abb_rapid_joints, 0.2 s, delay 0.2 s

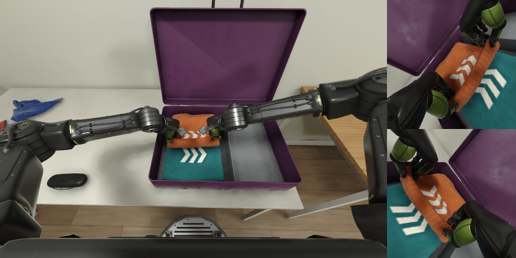R joints 97 32 -124 110 48 -48 78, 474 -86 143, -7 -5 -100, 92 37 -8, 1, tips 21 31 123, 21 49 125, 3 44 124, -12 47 121, -28 49 109. L joints 68 39 -88 110 44 -66 56, 467 91 135, -10 4 -99, -92 37 11, 4, tips 13 -28 123, 21 -47 124, 5 -47 125, -13 -48 122, -28 -49 110. Torso joints 473. Base. Head 0 52. Camera 100 0 675, 61 0 -79, 0 -100 0
T_ROB_R: MoveAbsJ [97.3,31.7,-123.5,109.7,48.1,-47.8,77.7], vmax, fine, tool0;
T_ROB_R: g_MoveTo 1.0;
T_ROB_R: Set_thumb [21.2,30.5,123.4];
T_ROB_R: Set_index [21.5,48.7,125.1];
T_ROB_R: Set_middle [3.2,44.4,124.1];
T_ROB_R: Set_ring [-12.5,46.9,121.4];
T_ROB_R: Set_little [-28.0,48.8,109.4];
T_ROB_L: MoveAbsJ [68.4,39.2,-88.3,109.7,44.4,-65.6,56.2], vmax, fine, tool0;
T_ROB_L: g_MoveTo 3.9;
T_ROB_L: Set_thumb [13.3,-28.1,123.3];
T_ROB_L: Set_index [20.7,-46.9,124.4];
T_ROB_L: Set_middle [5.2,-47.0,125.4];
T_ROB_L: Set_ring [-12.7,-47.8,122.1];
T_ROB_L: Set_little [-28.0,-48.8,109.7];
Set_torso [473.3];
Set_base [0.0,0.0,0.0];
Set_head [0.1,51.9];

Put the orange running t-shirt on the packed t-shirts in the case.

T_ROB_R: MoveAbsJ [94.1,30.3,-125.7,113.0,46.9,-50.3,81.7], vmax, fine, tool0;
T_ROB_R: g_MoveTo 0.0;
T_ROB_R: Set_thumb [19.8,64.9,107.1];
T_ROB_R: Set_index [18.4,26.5,113.8];
T_ROB_R: Set_middle [5.3,36.5,119.2];
T_ROB_R: Set_ring [-12.5,46.8,121.4];
T_ROB_R: Set_little [-27.5,49.6,109.4];
T_ROB_L: MoveAbsJ [65.7,39.5,-91.9,113.4,43.1,-67.7,59.9], vmax, fine, tool0;
T_ROB_L: g_MoveTo 0.0;
T_ROB_L: Set_thumb [19.6,-64.9,107.1];
T_ROB_L: Set_index [18.6,-26.7,113.5];
T_ROB_L: Set_middle [5.1,-36.0,118.6];
T_ROB_L: Set_ring [-12.4,-47.2,121.6];
T_ROB_L: Set_little [-27.9,-48.8,109.7];
Set_base [0.0,-0.1,0.0];
Set_head [-0.1,52.0];
